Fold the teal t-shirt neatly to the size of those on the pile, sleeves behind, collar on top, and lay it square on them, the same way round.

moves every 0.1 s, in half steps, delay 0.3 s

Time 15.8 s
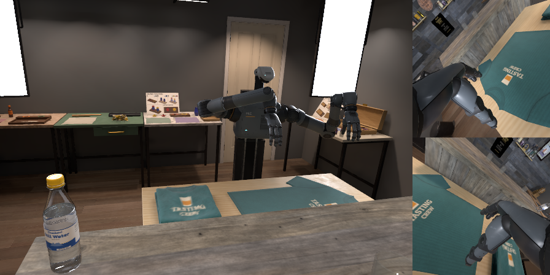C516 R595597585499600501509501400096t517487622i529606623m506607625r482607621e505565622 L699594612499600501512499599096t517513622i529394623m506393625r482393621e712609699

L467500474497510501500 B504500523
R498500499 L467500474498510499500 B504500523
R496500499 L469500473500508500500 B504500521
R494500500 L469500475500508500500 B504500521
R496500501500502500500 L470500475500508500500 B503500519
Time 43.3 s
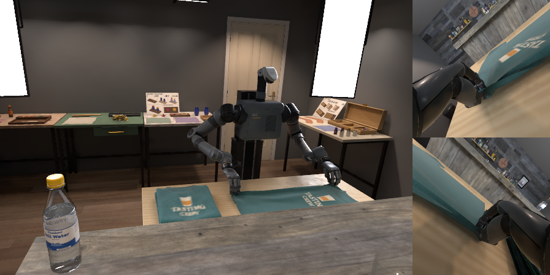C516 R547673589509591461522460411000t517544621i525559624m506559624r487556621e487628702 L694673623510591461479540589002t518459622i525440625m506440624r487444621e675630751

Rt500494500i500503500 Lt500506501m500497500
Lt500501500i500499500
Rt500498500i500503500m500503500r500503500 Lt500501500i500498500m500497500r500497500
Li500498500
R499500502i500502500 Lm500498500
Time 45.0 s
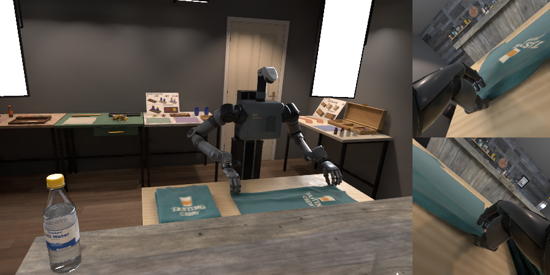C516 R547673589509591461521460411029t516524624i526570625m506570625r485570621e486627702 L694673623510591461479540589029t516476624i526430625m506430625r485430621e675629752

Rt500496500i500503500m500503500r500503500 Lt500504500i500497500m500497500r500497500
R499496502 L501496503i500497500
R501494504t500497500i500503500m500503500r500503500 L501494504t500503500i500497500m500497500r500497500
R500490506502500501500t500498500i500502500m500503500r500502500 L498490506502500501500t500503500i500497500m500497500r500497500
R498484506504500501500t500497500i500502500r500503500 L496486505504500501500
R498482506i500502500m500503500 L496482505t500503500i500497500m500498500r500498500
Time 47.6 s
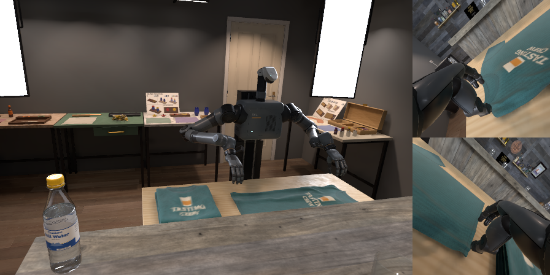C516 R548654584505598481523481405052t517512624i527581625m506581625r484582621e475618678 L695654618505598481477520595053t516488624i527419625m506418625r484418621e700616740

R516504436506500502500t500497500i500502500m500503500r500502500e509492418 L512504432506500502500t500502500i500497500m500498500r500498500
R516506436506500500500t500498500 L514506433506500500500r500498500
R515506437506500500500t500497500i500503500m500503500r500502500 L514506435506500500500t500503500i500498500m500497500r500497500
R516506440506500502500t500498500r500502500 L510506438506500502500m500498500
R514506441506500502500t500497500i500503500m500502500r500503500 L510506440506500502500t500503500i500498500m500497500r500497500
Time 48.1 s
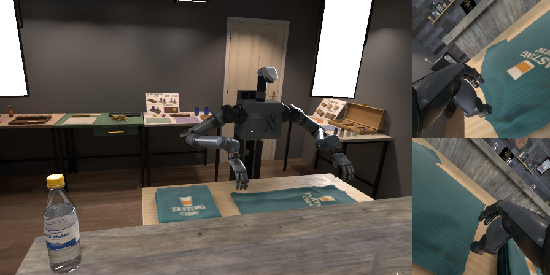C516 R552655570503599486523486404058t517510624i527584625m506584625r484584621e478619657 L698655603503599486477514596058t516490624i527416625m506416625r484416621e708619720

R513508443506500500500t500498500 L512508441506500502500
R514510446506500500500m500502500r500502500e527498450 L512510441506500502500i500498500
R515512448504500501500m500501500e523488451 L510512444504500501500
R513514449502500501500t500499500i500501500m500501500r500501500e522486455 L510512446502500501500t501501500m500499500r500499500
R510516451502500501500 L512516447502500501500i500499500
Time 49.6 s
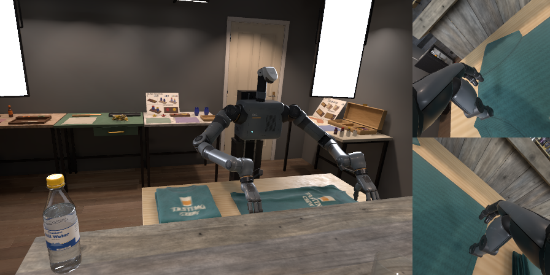C516 R562670530501600500524499403068t517505624i527589625m506589625r484589621e501617622 L706670560500600499477500597068t517495624i527411625m506411625r484411621e701623673

L499500497
hold
hold
R500502500 L500504500
R501506498 L503506499
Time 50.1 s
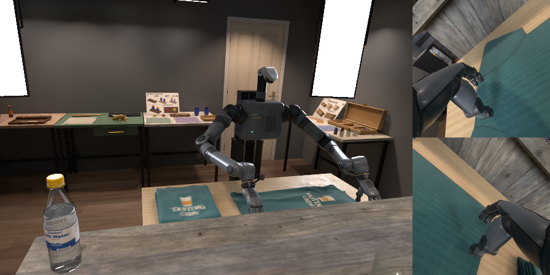C516 R563673527500600500524500403068t516504624i527589625m506589625r484589621e503617621 L707673557500600500476500597068t517496624i527411625m506411625r484411621e700623671

R501508498 L501508498
R499506497 L500508500
R499506497 L500508500
R501508498 L500508500
R501508498 L501508498
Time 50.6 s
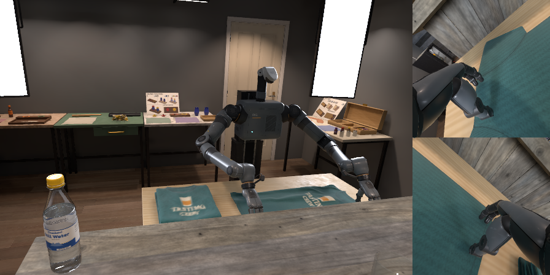C516 R563674526500600500524500403068t516504624i527589625m506589625r484589621e503617621 L707674556500600500476500597068t517496624i527411625m506411625r484411621e699623670

R501508498 L501508498
L500504500
hold
Rm500501500
hold
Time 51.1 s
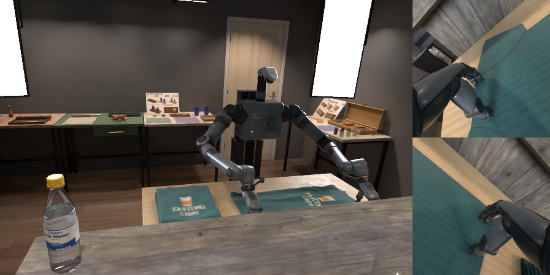C516 R563676526500600500524500403068t516504624i527589625m506589625r484589621e504617620 L707676556500600500476500597068t517496624i527411625m506411625r484411621e699624670

hold
Rt501500500
hold
R500502500 L500502500
R500504500t500502500i500499500m500499500r500496500 Lt500498500i500502500m500501500r500504500
Rt500508500i500496500m500498500r501494500 Lt500494500i500504500m500502500r501506500
Rt500514500i499493500m500496500 L500502500t500489500i500507500m500503500
Rt501514500i499492500m500495500r500496500 Lt500489500i500506500m500504500r500504500
Rt501515499i499491500m500493500r500496500 Lt501488499i499507500m500506499r500504500
Rt501509499m500494500r501494500 Lt501493500m500506500r500505500
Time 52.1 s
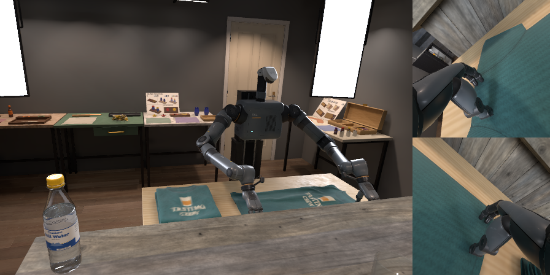C516 R563676526500600500524500403058t517511624i527585625m506587625r484584621e504618620 L707676556500600500476500597059t517489624i527415625m506413625r484416621e698624670

Rt500505499r500496500 Lt500496500m500504500
Rt500497500i500501500m500499500r500499500 L500502500t500503500i500499500m500501500r500500499
R499502502t499491501i500504500m500502500r500504500 Lt500507500i500497500m500498500r500496500
Rt499489501i500505500m500503500r500505500 Lt500508500i500496500
Rt499490500i500505500m500503500 Lt500507500
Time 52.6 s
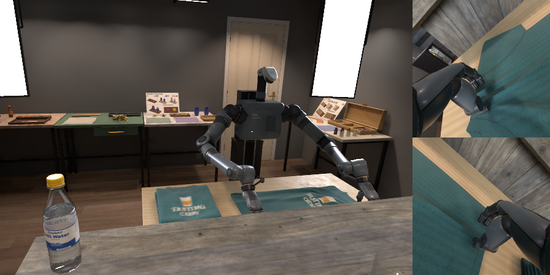C516 R563676526500600500524500403043t518520623i526578625m506581624r485579621e504618620 L707676556500600500476500597046t517482624i527420625m506419624r485421621e699624670

Rt500492500 Lt499506500i500497500
Rt500494500i500501500 Lr500499500
Rt500496500m500501500
Rt500503500i500499500m500500501r500496500 Lt500496500i500501500r500505500
Rt501512500i500495500m500497500r500495500 L499502502t501489500i500505500m500502500
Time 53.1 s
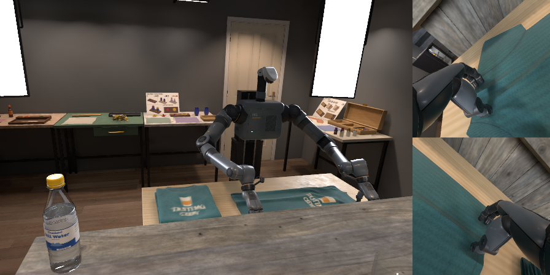C516 R563676526500600500524500403059t517508624i527584625m506584624r484584621e504618621 L707676556500600500476500597058t517491624i527416625m506417624r484417621e699624670

Rt501521498i499490499m500495499 Lt501483499i499509500m500504500
R499504502t502526496i499487499m500493499r500497500 Lt501482498i499510500m500505500r500503500
Rt501521496i499488498m500491499r500495500 Lt501484497i499510499m500507499r500504500
Rt500509498i499492499m500492500r501493500 L500502500t500492499m500507500r501507500
R497502501t500501500i500497500m500495500 L499502502t500498500m500505500r500505500
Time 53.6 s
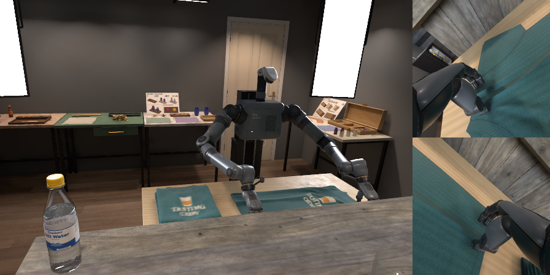C516 R563676526500600500524500403031t518529622i526574624m506578624r485578621e504618621 L707676557500600500476500597036t517475623i526424625m506421624r485422621e699624671

R499500504t499491502i500503501m500500501r500499500 L499500504t499506501i500499500m500501500r500501500
R499500504t499486503i500505501m500502501r500502500 L499500504t499510502i500497501m500499501r500498500
R499502504t499486503i501506501m500503501r500503500 L499500504t499511502i500496501r500497500
Rt499491502i500502501m500500501r500501500 Lt500505501i500499501m500501501r500500499
R499502504t499494501r500499500 L501502504t500502500m500502500r500501500
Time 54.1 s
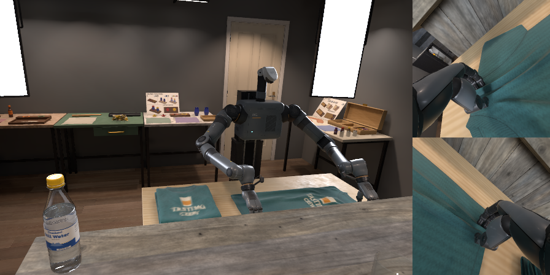C516 R562676527500600500524500403031t517525623i526572624m506574624r485574621e503618621 L707676557500600500476500597034t517477623i526427624m506425624r485426621e699624671

R499504504t500501500r500495500 Lt500498500i500501500m500501500r500505500
R498504506t500508499i500497499m500498499r501494500 L499502504t500493499i500504499m500502499r501506500
R498504506t501514498i500494499m500497499 L498502506t501485497i499508498m500504499
R498504506t502520495i499490497m500495498 L498502506t502477494i499513497m500506498
R498502506t503526491i499485496m500492498r500498500 L501502504t503471490i499517496m500509498r500502500
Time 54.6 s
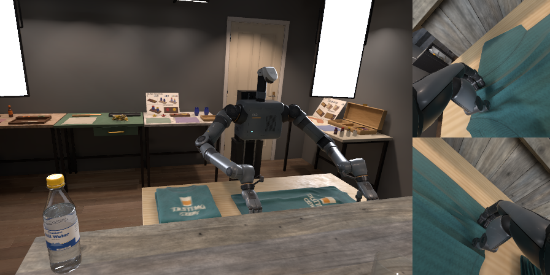C516 R562676528500600500524500403035t517522624i526574625m506574625r485571621e503618622 L707676558500600500476500597035t517478623i526426625m506426625r485429621e699625672

R498502506t502521492i499487497m500492498r500497500 L501500504m500508498r500503500
R498500506t502516494i499489498m500493499r500497500 L498498506t502486494i499510497m500507498r500504500
R498500506t501510497m500495499r500496500 L498500506t501491497i499509498r500505500
R498502506t501510496i499490497m500494499r500496500 L498500506m500505500
R498502506t501508497i499490497r500496500 L497500508r500503500
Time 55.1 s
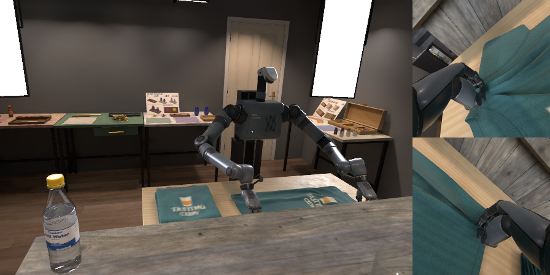C516 R562676530500600500524500403002t518546618i525562623m506565623r486566621e501618623 L706676560500600500476500597002t518455618i525438623m506436622r486435621e700625674

R497502508t501510496i499489497m500494499r500496500 L497500508t501489495i499512496m500506499r500503500
R497502508t501509497 L497500508t501489496i499511497r500503500
R497502508t502515493i499486495m500492498r500498500 L499500508t502485494i499514496m500507498
R497502508r500498500 L500500506r500502500
R497504509t502518491i499484494m500491497 L499502508t502481491i499517494m500508498r500502500
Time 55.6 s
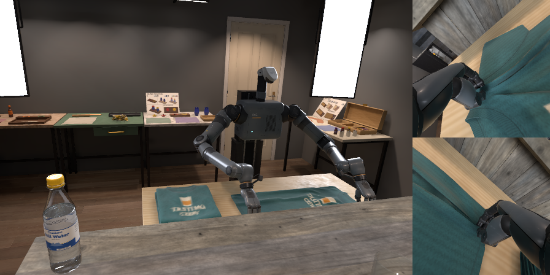C516 R562676531500600500524500403001t518546619i525562624m506563624r486561621e500617624 L706676562500600500476500597001t518456619i525439623m506438623r486440621e700625676

R497504509t502519491i499483494 L497502508t502480490i499518493m500509497r500502500
R497502509r500499500 L497502509t503479490r500502500
R497504509t503519490i499482493m500490496r500498500 L499502510t503479489m500509496r500502500
R497504508t503520490i498481493 Li498519493
L499502502t503479489m500510496
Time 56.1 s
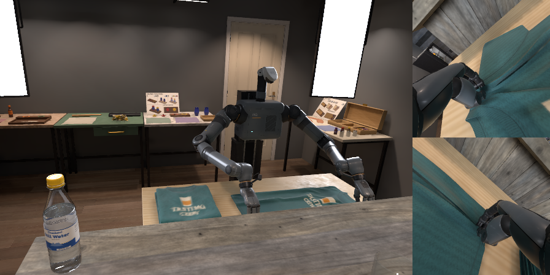C516 R561676533500600500524500403000t518546619i525562624m506563624r486559621e498617625 L705676564500600500476500597000t518455620i525439624m506439624r486442621e701626678

hold
Rt503521489m500490496r500499500 Lt503478489i498520492r500501500
Ri498480492
R499502504m500489496 L499498504m500510496
R497496508502500501500 L497492508503500499500t503477488r500501500
R495488513504500501500r500499500 L497486514504500499500e514488509
R494478519506500502500 L495476520504502501500i498521492e516486514
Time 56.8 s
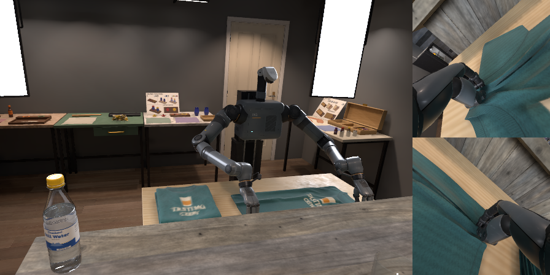C516 R561676534500600500524500403000t518547620i525562625m506562624r487556621e497617626 L705676565500600500476500597000t518455620i525439625m506439624r487444621e701626679

R492470523 L496470524504502501500e515486518
R493466527504500501500t503522488e483490511 L495466528506500502500
R492466529506500502500 L494466530506500502500m500511496r500501500
R492468529508500503500 L493466532506500502500t503476488i498521491
R493466527506500500500m500490496 L493466532506500500500
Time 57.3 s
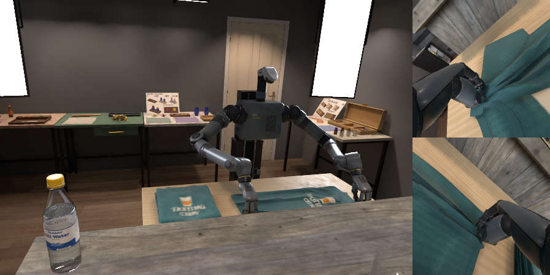C516 R559669541499600504524504403000t518547620i525561624m506561624r487556621e493615628 L704669571499600504477496597000t518455620i525439625m506440624r487445621e705622683

R492466529506500500500t504521489 L494466530506500500500t503476487
R492466531506500502500 L492466531506500502500t503475487i498522491m500511495r500501500
R492466531506500502500r500499500 L492464531506500502500
R492466531508500503500m500490496 L493464532508500503500
R492466531508500501500i498480492 L493466533508500503500
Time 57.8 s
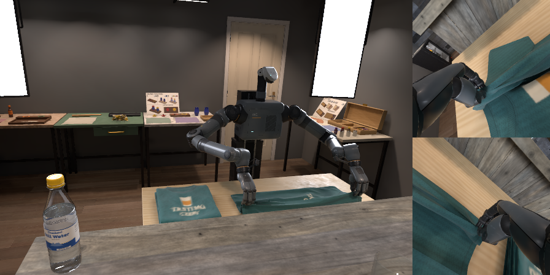C516 R557660549498600509523509403000t517548620i525561624m506560624r487556621e488610630 L702660580498600509477491597000t518455621i525439625m506440625r487446621e709619688

R492464531506500500500 L493466533506500500500
R491464533506500502500t504521488 L491464533506500500500
R492464535508500503500t504522488 L490464535508500503500
R492464535508500503500e486484510 L492464535508502503500
R490464535508500503500 L492464537508502503500
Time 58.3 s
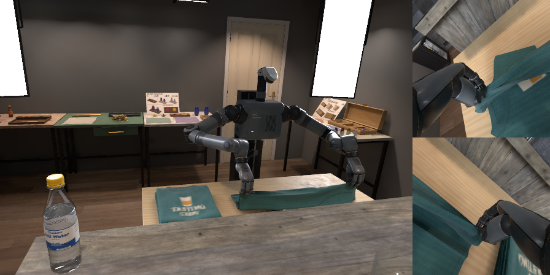C516 R555651557497599514523514404000t517547620i525560625m506560624r487555621e483604633 L700651588497599514476486596000t518455621i525439625m506440625r487447621e712614693

R492462535508500501500r500499500 L491462539508500503500
R492462537508500501500 L491462539508500501500
R490464537508500503500 L491464539508500501500
R490464535508500503500 L490464537508500503500m500511495
R493464533508500501500 L490464535508500503500
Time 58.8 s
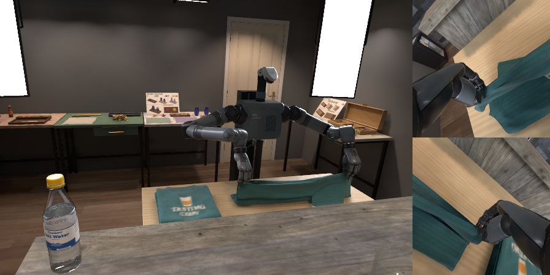C516 R552640568495598521523522405000t517547620i525560625m506560625r487554621e479598636 L697640599495598521477478595000t518455621i525439625m506440625r487447621e715609698

R493466532506500500500 L493468533508500501500
R492468531506500502500 L493468532506500500500
R492470529506500502500 L494470530506500502500
R494470525506500502500 L493472527506500502500
R494472525506498502500 L493472527
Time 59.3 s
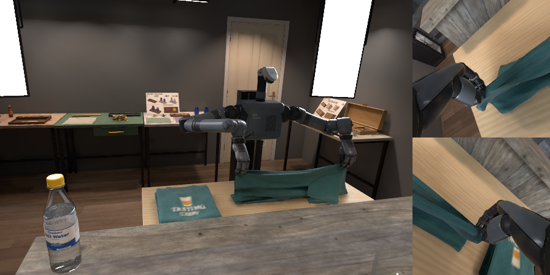C516 R550632576494596526522527406000t517547620i525560625m506560625r487554621e476591639 L695632608494596526477473594000t518455621i525439625m506441625r487447621e716605702

R494474525506500502500e496492507 L493474527504500501500
R494476523e495492509 L494474525506500502500
R494476523504500499500m500490495 L494474523506500500500
R495476520 L495478521e504482508
R496480518504500501500 L495480521504500501500e506480515
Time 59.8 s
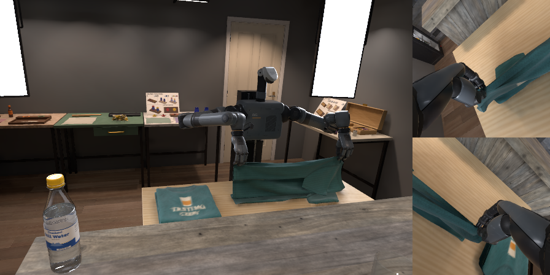C516 R549625583493595530522531407000t517547620i525560625m506560625r487554621e474587641 L693625615492595530478469593000t518455621i525439625m506441625r487447621e717603705

R495484515504500501500 L498484518504500501500e505476510
R496486511504500501500 L498488512e504478508
R498492506 L498492506502500501500e504480508
R499496502
L500498500
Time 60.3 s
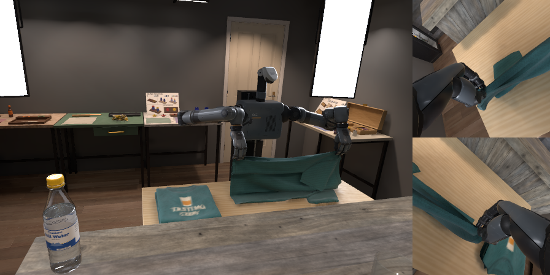C516 R547619588492594533522534408000t517547620i525560625m506560624r487554621e473584643 L692619621492594533478466592000t518455621i525439625m506441625r487447621e718598708

hold
hold
hold
hold
hold
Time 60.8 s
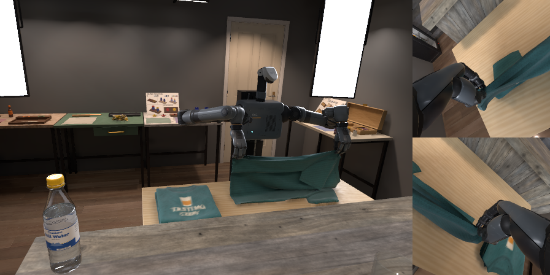C516 R547619588492594533522534408000t517547620i525560625m506560624r487554621e473584643 L692619621492594533478466591000t518455621i525439625m506441625r487447621e718596708

hold
hold
hold
hold
hold
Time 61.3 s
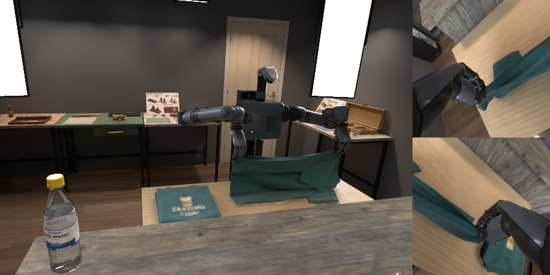C516 R547619588492594533522534408000t517547620i525560625m506560624r487554621e473584643 L692619621492594533478466591000t518455621i525439625m506441625r487447621e718596708

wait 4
R501504496 L502502494
R501508490502500501500 L504506489
R502510482 L506512483502500501500
R504514476 L508514477
R505518472 L509518473
R505520472502500501500 L510520472500500500500
R505522472 L508522471
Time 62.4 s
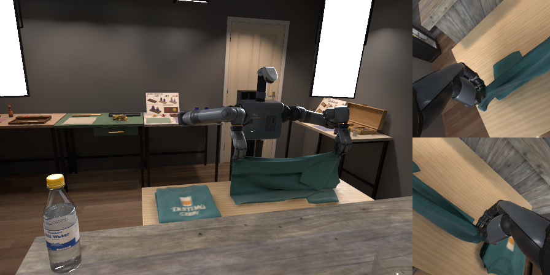C516 R548621585492594534522535409000t517547620i525560625m506560624r487554621e475586640 L693621618492594534478465591000t518455621i525439625m506441625r487447621e718596706

R506524470 L508522471502500501500
R506526470500500500500 L508526471
R505526472 L508526471
R505528472 L508528471
R505530472500500500500 L508530471
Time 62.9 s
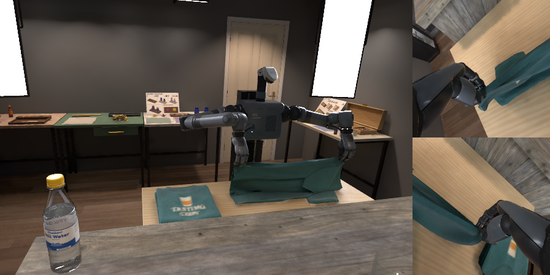C516 R549628577491593535522536409000t517547620i525560625m506560624r487554621e478591635 L695628609491593536478463590000t518455621i525439625m506441625r487447621e718597699

R507532473 L508532471
R508532471500500500500 L508532471500500500500
R507532473 L508532471
R507534473 L506532470
R505532472500500500500 L505532472
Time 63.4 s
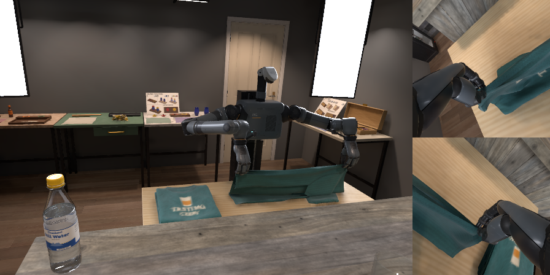C516 R551636569491593536522537410000t517547620i525560625m506560624r487554621e482596630 L697636601491593536478463590000t518455621i525439625m506441625r487447621e717601693

R505532472 L507532473500500500500
R506530475 L508530471
R506528475500500500500 L508528471
R506528475 L507528473
R505526474 L506526475
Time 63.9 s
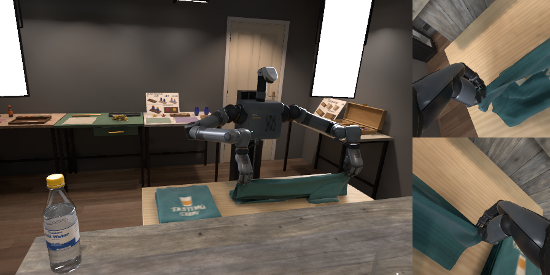C516 R553645561491593536522537410000t517547620i525560625m506560624r487554621e487600626 L699645593491593537478462590000t518455621i525439625m506441625r487447621e715605686

R506526475 L506526475
R506524477 L507524473
R506524477 L506524475
R506524477 L506524475
R506524477 L506524475
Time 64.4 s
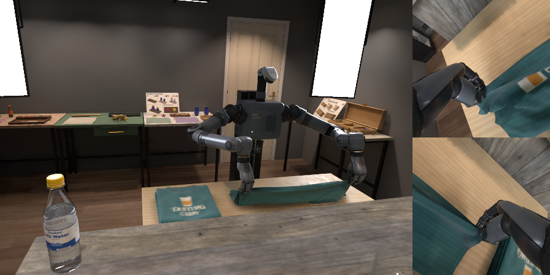C516 R555652555491593537522538410000t517547620i525560625m506560624r487554621e492604623 L701652587491593537478462590000t518455621i525439625m506441625r487447621e712609680

R506524477 L506522475
R504522476e523516489 L506522475
R506520477500500500500 L506522475
R506520477 L506520475
R506520475 L506520475
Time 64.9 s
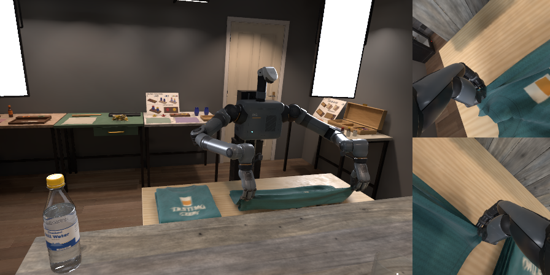C516 R556659548491593537522538410000t517547620i525560625m506560624r487554621e497607620 L703659579491593537478462590000t518455621i525439625m506441625r487447621e709611674

R506520475 L506518475
R505518474 L506518475
R506518475 L507518473
R506516475 L507518473
R506518475 L505516472
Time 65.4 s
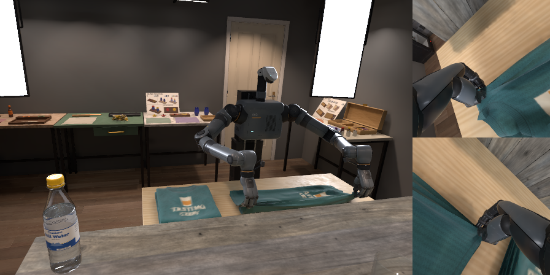C516 R558664542491593537522538410000t517547620i525560625m506560624r487554621e503609616 L704663573491593537478462590000t518455621i525439625m506441625r487447621e705612667

R505518474 L506518475
R506516475 L506516475
R506514475 L506516475
R504512476 L506514475
R505512479 L504512476
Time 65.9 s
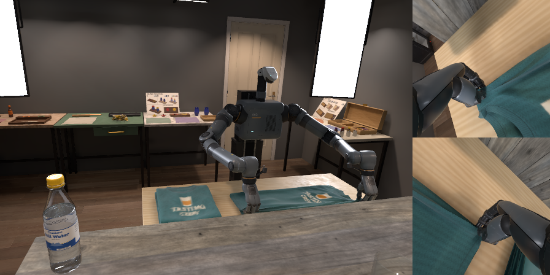C516 R560669535491593537522538410000t517547620i525560625m506560624r487554621e510609612 L706669566492593537478462590000t518455621i525439625m506441625r487447621e700612659

R504508482 L504508482
R504506489 L503504486
R500502494 L502502494
hold
hold
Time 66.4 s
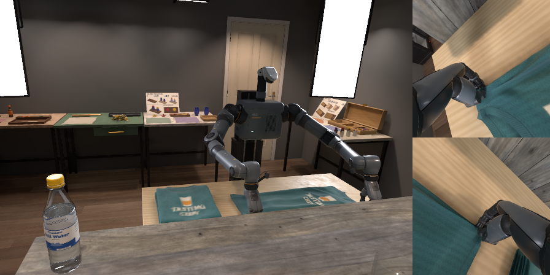C516 R561672529491593537522538410000t517547620i525560625m506560624r487554621e516609609 L707672559492593537478462590000t518455621i525439625m506441625r487447621e695611653

hold
hold
hold
R500500500t503516493i499484494m500491497r500501500 L500500500499500502500t502481491i498518493m500509496
Rt501500500i499493498m500496499r500504500 L501500498t500496498i499509497m500504498r500496500
R501500498t500488503i500499500m500500499r499506500 Lt499509502i500502499m500499500r499493500
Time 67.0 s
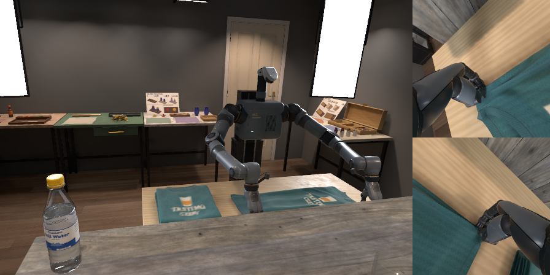C516 R561672528491593536522537410000t517547620i525560625m506560624r487554621e516609609 L707672559492593536478463590000t518455621i525439625m506441625r487447621e695611653

Rt500486504i500501500m500501500r499506500 Lt499512503i500500499
Rt500486503i500501500 Lt499511502
Rt500492501i500502500m500502500r500503500 Lt499508501i500498500m500498500r500498500
Rt500496500i500503500m500503500r500503500 L500500500i500497501m500497500r500497500
L501500498t500502500
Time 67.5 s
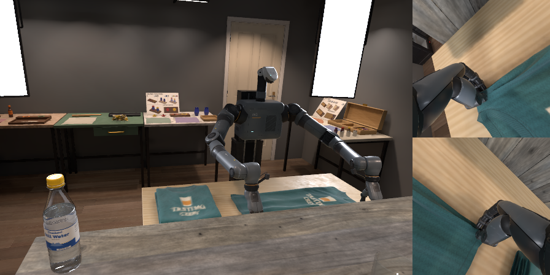C516 R561672528491593536522537410009t517534624i525560625m506560624r486560621e517609609 L707672559491593536479463590009t517466624i525440624m506440625r486440621e695611653

R501500498 Li500498500
Rt500498500i500502500m500502500r500502500 Li500498500m500498500r500498500
Ri500502500m500502500r500503500 Lt500502500i500497500m500497500r500497500
Rr500502500 Lt500501500i500498500m500498500r500498500
R500498500t500496500i500504500m500504500r500504500 L500498500t500504500i500496500m500496500r500496500
